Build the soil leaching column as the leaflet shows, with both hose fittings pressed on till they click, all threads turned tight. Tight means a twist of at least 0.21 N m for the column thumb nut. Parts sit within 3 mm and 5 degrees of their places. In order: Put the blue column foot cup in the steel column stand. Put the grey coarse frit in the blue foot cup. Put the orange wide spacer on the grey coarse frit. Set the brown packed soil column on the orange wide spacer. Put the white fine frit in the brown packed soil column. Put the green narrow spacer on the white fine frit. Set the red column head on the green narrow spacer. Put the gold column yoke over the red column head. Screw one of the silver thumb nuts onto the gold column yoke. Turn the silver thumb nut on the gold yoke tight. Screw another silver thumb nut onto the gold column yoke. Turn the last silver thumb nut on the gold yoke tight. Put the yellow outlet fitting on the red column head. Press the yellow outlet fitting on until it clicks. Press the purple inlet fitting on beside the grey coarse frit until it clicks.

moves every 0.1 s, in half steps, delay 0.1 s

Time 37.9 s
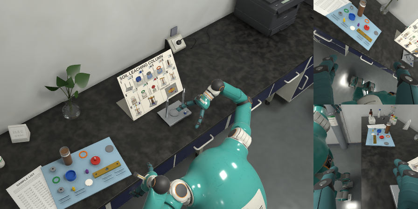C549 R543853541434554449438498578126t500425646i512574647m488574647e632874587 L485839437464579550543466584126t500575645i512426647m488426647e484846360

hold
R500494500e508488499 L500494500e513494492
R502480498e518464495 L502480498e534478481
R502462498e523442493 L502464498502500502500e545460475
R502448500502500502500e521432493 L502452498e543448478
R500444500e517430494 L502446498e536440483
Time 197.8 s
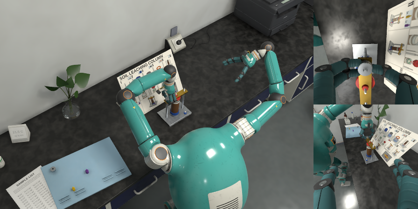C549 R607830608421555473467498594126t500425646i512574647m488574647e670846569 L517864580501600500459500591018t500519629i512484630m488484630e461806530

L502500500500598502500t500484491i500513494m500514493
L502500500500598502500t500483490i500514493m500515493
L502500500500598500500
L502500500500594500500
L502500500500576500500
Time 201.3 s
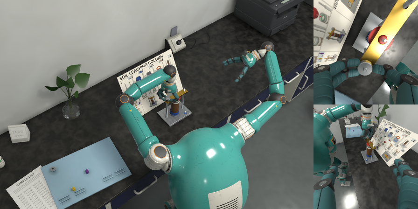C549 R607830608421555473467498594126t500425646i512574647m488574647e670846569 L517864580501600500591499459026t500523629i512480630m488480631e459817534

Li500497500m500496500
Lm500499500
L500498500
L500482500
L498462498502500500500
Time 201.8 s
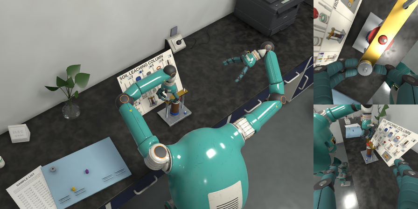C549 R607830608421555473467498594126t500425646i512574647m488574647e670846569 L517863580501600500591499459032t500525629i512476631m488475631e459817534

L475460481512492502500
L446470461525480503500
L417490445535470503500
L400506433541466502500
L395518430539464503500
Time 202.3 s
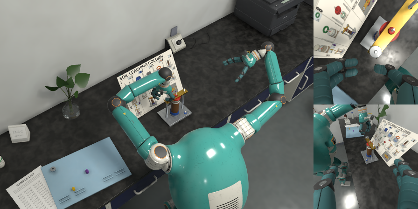C549 R607830608421555473467498594126t500425646i512574647m488574647e670846569 L506856573498599517596506472032t500525629i512476631m488476631e447813522

L395524432533462501500e419508370
L396530436527462502500e437506370
L394532436522462501500
L392532437516462500500
L392532439510462501500
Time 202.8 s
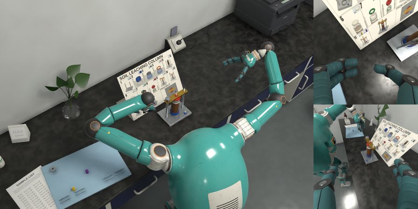C549 R607830608421555473467498594126t500425646i512574647m488574647e670846569 L474864554484588544598511514032t500525629i512476631m488476631e424816479

L395532440506462501500
L394532438504460499500
L392532437502460500500
L394532436502460500500
L396532436502460500500
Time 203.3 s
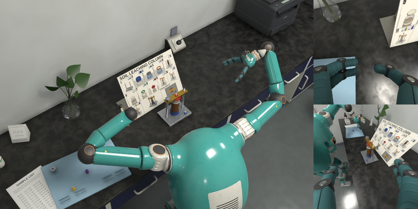C549 R607830608421555473467498594126t500425646i512574647m488574647e670846569 L445873538469586540587509549032t500525629i512476631m488476631e426816449

L394532434502460498500
L396532434501462496500
L395532432503460493500
L396532434503462490500
L394532434500462484500
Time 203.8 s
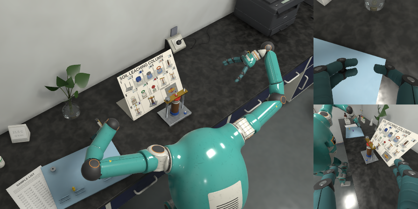C549 R607830608421555473467498594126t500425646i512574647m488574647e670846569 L417881520460587528563504577032t500525629i512476631m488476631e435811431

L394532434499462480500e511498480
L394530434499462478500e501506494
L394530434496464474500
L396530434494464471500
L396530436492462469500
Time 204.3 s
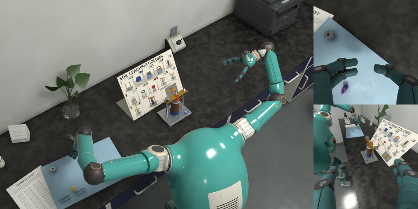C549 R607830608421555473467498594126t500425646i512574647m488574647e670846569 L388890502473595515533495594032t500525629i512476631m488476631e434812431

L401526439490464469500
L412524446490468473500
L425520456491472479500
L445514465492480485500
L462508477494486489500
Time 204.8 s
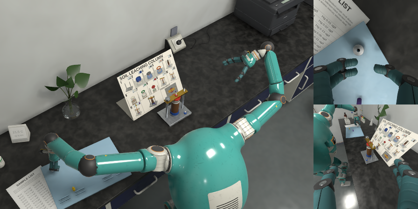C549 R607830608421555473467498594126t500425646i512574647m488574647e670846569 L365896488496600502503498600032t500525629i512476631m488476631e425821447

L478504487495492495500
hold
hold
hold
hold
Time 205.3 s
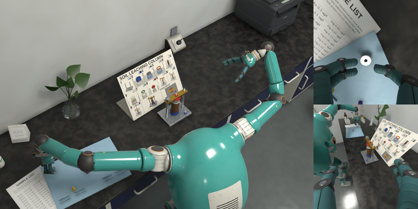C549 R607830608421555473467498594126t500425646i512574647m488574647e670846569 L361897486500600500498500600032t500525629i512476631m488476631e424823450

L498514502502500500500
L496526503504500497500
L496532501
L500530500
L500524502
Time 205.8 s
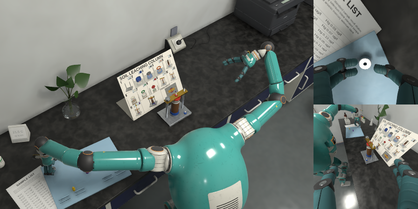C549 R607830608421555473467498594126t500425646i512574647m488574647e670846569 L360903486501600501498499600032t500525629i512476631m488476631e423825452

L500518500
L500510500
hold
hold
L500500500
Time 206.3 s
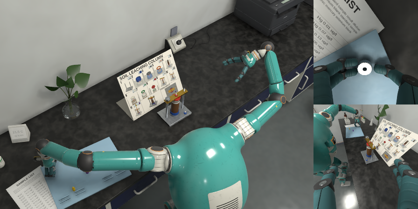C549 R607830608421555473467498594126t500425646i512574647m488574647e670846569 L361906487501600501498499600032t500525629i512476631m488476631e423826452

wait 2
Lt500495501i500505500m500505500
hold
Li500505500m500505500
Lt500497500i500505500m500505500
Lt500502500i500500499m500505500
Li500501500m500501500
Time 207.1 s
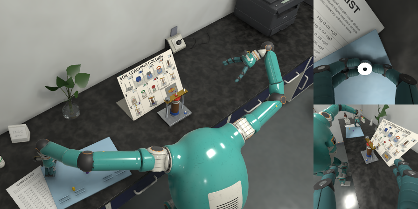C549 R607830608421555473467498594126t500425646i512574647m488574647e670846569 L361906486501600501498499600023t500521630i512480631m488481631e423826452

Lt500499498i500502499m500501499
Lt500495497i500504498m500502498
Lt500497498i500503499
Lt500498499
L500494500
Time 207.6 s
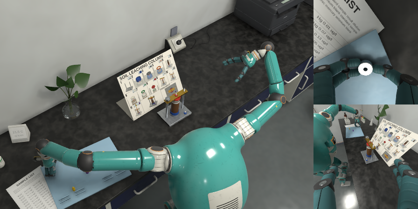C549 R607830608421555473467498594126t500425646i512574647m488574647e670846569 L361906487501600501498499600022t500521629i512481630m488483630e423826452

L500482500t500497499i500503499
L500472500
L500470500t500496499i500504499m500503500
L500476498
Lt500496499i500505499m500504499
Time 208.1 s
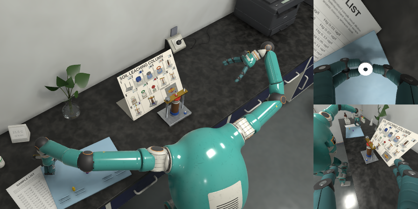C549 R607830608421555473467498594126t500425646i512574647m488574647e670846569 L361900487501600501498499600021t500521629i512482630m488483630e423824451

Lt500495498i500505498
Lm500504498
Li500505498
L509496507500496500500m500504498
L527492518500492500500t500494498i500506498
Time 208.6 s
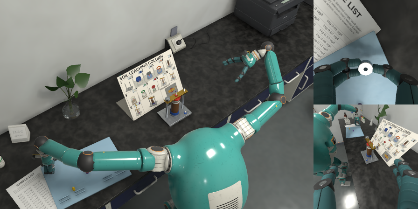C549 R607830608421555473467498594126t500425646i512574647m488574647e670846569 L361900487501600501498499600021t500521629i512482630m488483630e423823451

L547484532500486500500
L565478545500480500500
L578474554500476500500m500505498
L583472559500474500500i500506497
L587472560500472500500
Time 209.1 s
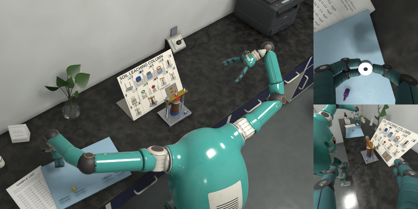C549 R607830608421555473467498594126t500425646i512574647m488574647e670846569 L377894497501600501481499598020t500521629i512482631m488484630e426818444

L587472560502472500500
L588470562502474498500t500493497
L587470560500474498500i500506497
L587472560500472498500
L587472560500472500500
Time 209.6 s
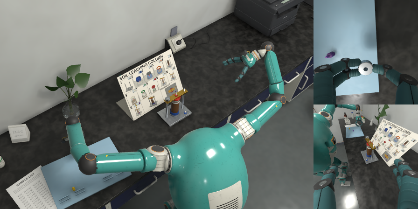C549 R607830608421555473467498594126t500425646i512574647m488574647e670846569 L398887512500600501460499592020t500521629i512483630m488484630e427817444

L588470562500472500500
L588470562500472498500
L587472560502472498500e489506548
L589472560500472498500e489500554
L590468562500474500500
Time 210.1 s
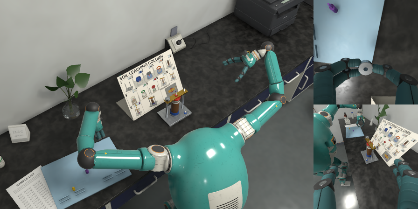C549 R607830608421555473467498594126t500425646i512574647m488574647e670846569 L422880528500600501438500578020t500520629i512483630m488484630e424819453

L587472560500474500500
L589472560500472498500
L589472560500472498500
L587472560500472500500
L589472560500472500500
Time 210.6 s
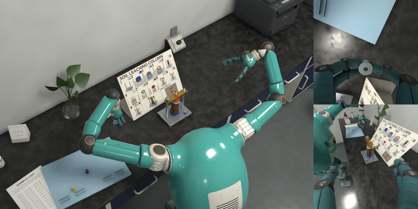C549 R607830608421555473467498594126t500425646i512574647m488574647e670846569 L449871545500600500419500559020t500520629i512483630m488484630e423819478

L589472560502474498500e521490590
L587474560502474498500e529484589
L589474560500472500500e537482592
L589474560500472500500e543486591
L589474558500474500500e551482586
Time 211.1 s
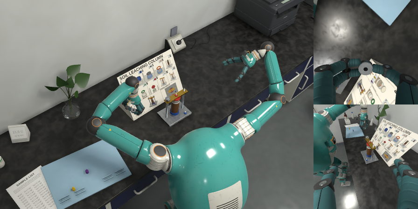C549 R607830608421555473467498594126t500425646i512574647m488574647e670846569 L473864561500600500407500536020t500520629i512483630m488484630e432816503

L589474558502474500500
L589476558502474500500
L591478558500472500500
L591480558500472500500
L591482558502474500500
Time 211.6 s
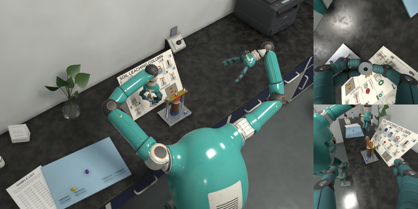C549 R607830608421555473467498594126t500425646i512574647m488574647e670846569 L497857577500600499401500512020t500521629i512483630m488484630e450811525

L593484558502474500500
L593488558502472500500
L595492557502472500500
L593496556502474500500
L590500550502476500500
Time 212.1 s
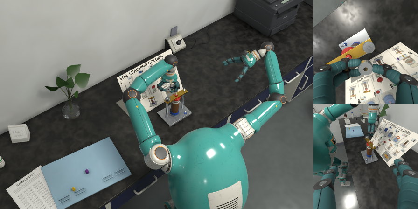C549 R607830608421555473467498594126t500425646i512574647m488574647e670846569 L523854592501600499401500486020t500520629i512483630m488484630e477808539

L583504545502478500500
L568506537502482500500
L546504526502488500500
L526502514502492500500
L511502507i500507497m500504499
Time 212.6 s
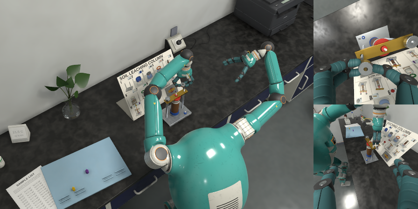C549 R607830608421555473467498594126t500425646i512574647m488574647e670846569 L540854602501600499404500471020t500520629i512483630m488484630e496810544

L502500502
hold
hold
hold
L500502498
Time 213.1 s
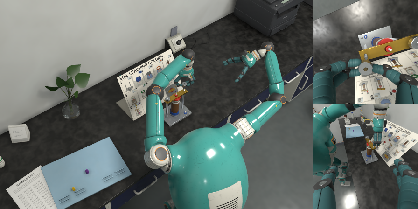C549 R607830608421555473467498594126t500425646i512574647m488574647e670846569 L541855602501600500405501469020t500520629i512483630m488484631e497810544

L501504494
L503506492
L503506492
L503506492
L503506492
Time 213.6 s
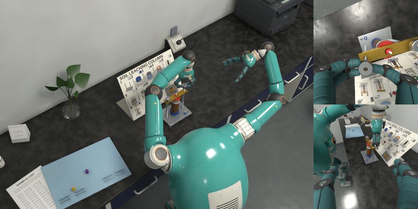C549 R607830608421555473467498594126t500425646i512574647m488574647e670846569 L542856600501600500405501469020t500520629i512483630m488484631e495810544

L501508496
L500510500
L500512500
L500512500
L500510500502500500500
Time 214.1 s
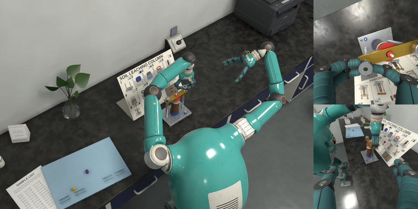C549 R607830608421555473467498594126t500425646i512574647m488574647e670846569 L542858600501600500405501469020t500520629i512483630m488484631e494811544

L500510500
L500512500
L500512500
L500510500
L500506500
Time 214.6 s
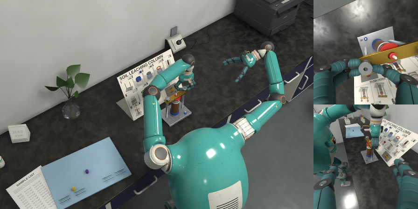C549 R607830608421555473467498594126t500425646i512574647m488574647e670846569 L542861600501600501405501469020t500520629i512483630m488484631e493812544

hold
hold
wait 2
L500500500500524500500
L500502500500550502500
L502502500498576502500
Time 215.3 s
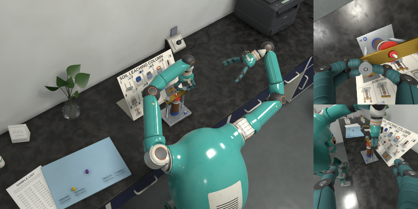C549 R607830608421555473467498594126t500425646i512574647m488574647e670846569 L542862600501600501401501486020t500520630i512483630m488484631e492813544

L502500500498594502500
L502500500498602502500
L502502498500604502500
L502502498500604500500
L500502498498606500500
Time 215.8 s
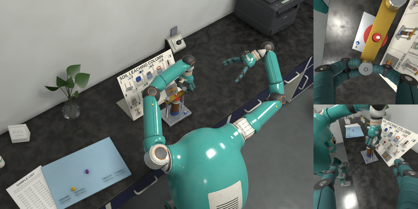C549 R607830608421555473467498594126t500425646i512574647m488574647e670846569 L542862600501600501429500571020t500521630i512483630m488484630e492815545

L500502500498606502500
L502502498500604502500
L500502498500604502500
L500502500500604502500
L502502498500606502500
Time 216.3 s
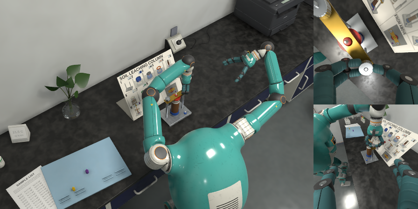C549 R607830608421555473467498594126t500425646i512574647m488574647e670846569 L542862600501600501509499600020t500521630i512483630m488484630e492817545

L500502498500604502500
L500502500498604502500
L500502498498604502500
L500502498500604502500
L500502500500604502500
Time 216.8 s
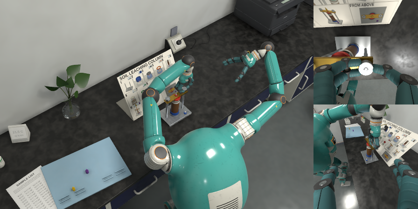C549 R607830608421555473467498594126t500425646i512574647m488574647e670846569 L542862600501600501592498540020t500521630i512483630m488484630e492819546

L500502500498604502500
L500502498498604502500
L500502498500606500500
L500502500500606500500
L500502500500606502500
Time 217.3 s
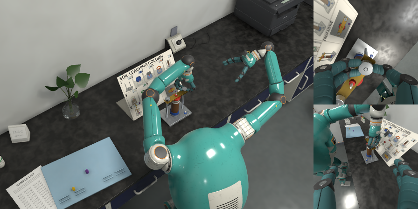C549 R607830608421555473467498594126t500425646i512574647m488574647e670846569 L542862600502600501585499447020t500521629i512483630m488484630e492820546

L500502500500604502500
L500502500498606502500
L500502500498604502500
L502502500500602502500
L500502500500604500500
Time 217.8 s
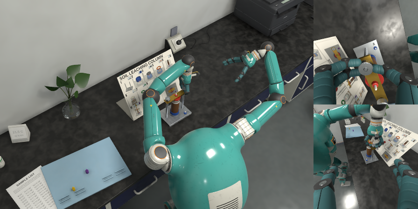C549 R607830608421555473467498594126t500425646i512574647m488574647e670846569 L542862600501600500514500401020t500520629i512483630m488484630e492821546

L500502500498604500500
L502502500498598502500
L502502500500562502500
L502502500500522500500
hold
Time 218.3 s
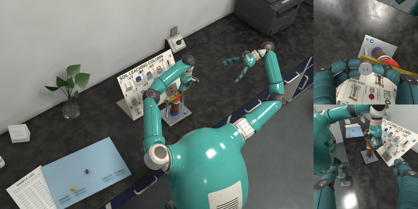C549 R607830608421555473467498594126t500425646i512574647m488574647e670846569 L542862600501600500442501419020t500520629i512483630m488484630e493821547

L500502500500500500500
hold
Lt500495498i500505498m500503499
L500502498500496500500t500498499i500502499m500501499
L499502496500494500500t500501500i500499500m500499500
L500502498500486500500t500502500i500498500m500498500
L500502498500472500500t500504500i500497500m500497500
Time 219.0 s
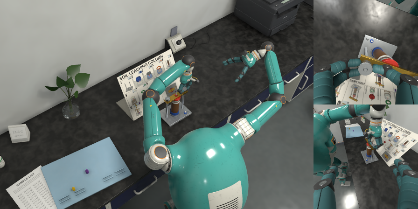C549 R607830608421555473467498594126t500425646i512574647m488574647e670846569 L542862600501600501443501418021t500521629i512482630m488483630e492821547

L500502498500446500500t500505500i500496500m500496500
L500500498500422498500i500495500m500494500
L500498500502404498500t500501500m500494500
L500498500502396500500m500497500
L502500500500394500500
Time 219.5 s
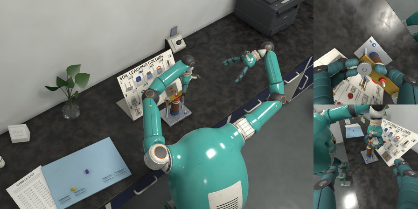C549 R607830608421555473467498594126t500425646i512574647m488574647e670846569 L542862600501600501495501400032t500526629i512477630m488476631e492821546

L502500502500392498500m500501500
L502500502502392498500
L500500502502392498500
L500500500502392498500
L500500500500392498500
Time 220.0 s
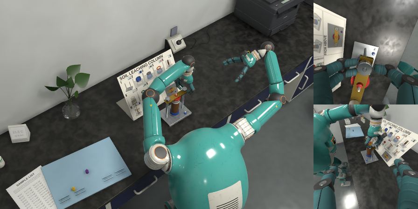C549 R607830608421555473467498594126t500425646i512574647m488574647e670846569 L542862600501600501581499442032t500525629i512476630m488476631e492820546

L500500502500392500500
L500500502500392500500
L500500502502394498500
L500500502502392498500
L500500500500392498500
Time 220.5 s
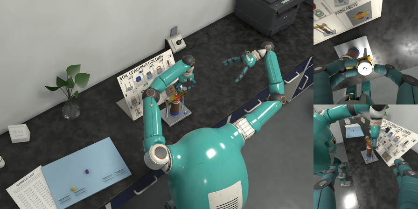C549 R607830608421555473467498594126t500425646i512574647m488574647e670846569 L542862600501600502588498547032t500525629i512476630m488476631e492818546

L500500500500394500500
L498500500500394500500
L498500500502392498500
L498500500502392498500
L498500500500392498500
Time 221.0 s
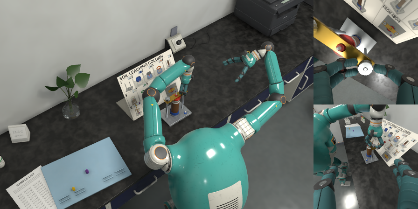C549 R607830608421555473467498594126t500425646i512574647m488574647e670846569 L542862600501600501508499600032t500525629i512476630m488476631e492817545

L498500500500392498500
L498500500500394500500
L498500500500392500500
L500500498502392498500
L500500498502392498500
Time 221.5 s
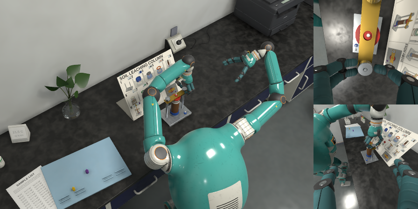C549 R607830608421555473467498594126t500425646i512574647m488574647e670846569 L542862600500600500427500568032t500525629i512476630m488476631e493815545

L500498498502392498500
L500498500500392498500
L500500500500396498500
L500502500500426500500
L500500500500454500500
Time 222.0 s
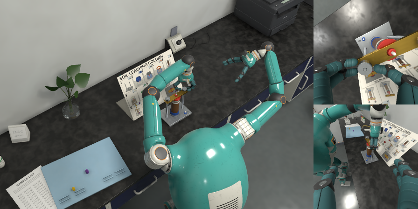C549 R607830608421555473467498594126t500425646i512574647m488574647e670846569 L542862600501600500403501476032t500525629i512476630m488476631e492813544

L500500500500468500500
L500500500500472500500
L502500498500474500500e503486495
L502500498500474500500e514450482
L500500498500472500500e530420469
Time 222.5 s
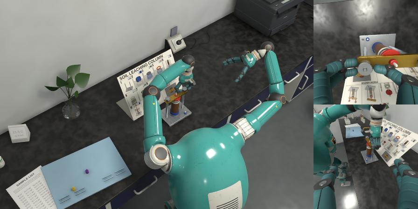C549 R607830608421555473467498594126t500425646i512574647m488574647e670846569 L542863600500600500416500445032t500525629i512476630m488476631e493811544

L498496502502478498500e530432471
L498496502502490498500
hold
L498498500500500500500
Lm500501500
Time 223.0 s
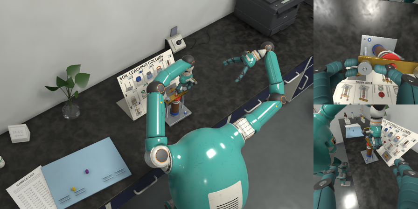C549 R607830608421555473467498594126t500425646i512574647m488574647e670846569 L542862600501600500426501433032t500525629i512476630m488476631e498799539

L500500500t500495500i500505500m500505500
L500500500500504500500
L500502500500508500500m500505500
L500500500500508500500t500497500i500505500m500505500
L500500500500520500500i500500501m500500499
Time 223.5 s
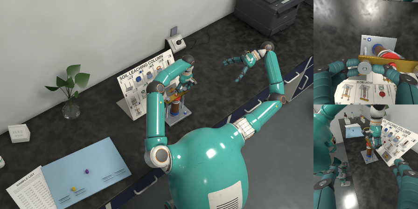C549 R607830608421555473467498594126t500425646i512574647m488574647e670846569 L542862600501600500423501436023t500521629i512480630m488480631e498799539

L498500500500540502500t500501499i500501499m500501499
L498502500500566502500t500499498i500502498m500503498
L500502500498592502500t500497498i500504498m500505498
L500502500498604502500t500498499i500503499m500504499
L500500500498606502500t500497499i500505499m500504499
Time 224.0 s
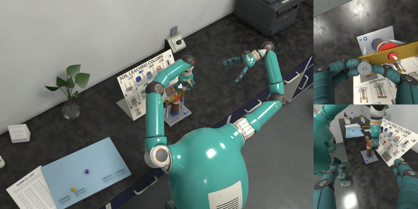C549 R607830608421555473467498594126t500425646i512574647m488574647e670846569 L542862600500600500401500488022t500520628i512481630m488482630e496802541

L500500500498608502500t500496499m500504499
L500500500500610502500t500495498i500505498m500505498
L500500500500608500500i500505498
L500502500498608502500t500494498i500506498m500505499
L500502498498608502500
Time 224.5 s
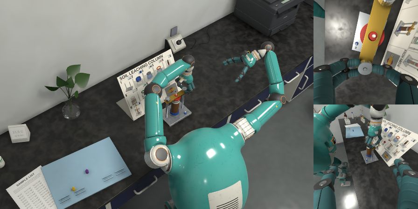C549 R607830608421555473467498594126t500425646i512574647m488574647e670846569 L542862600501600501430500571021t500520629i512481630m488482630e495806542

L500500498500610502500
L500502500500608502500
L500502500498608502500
L500502498498608502500
L500502498500610502500
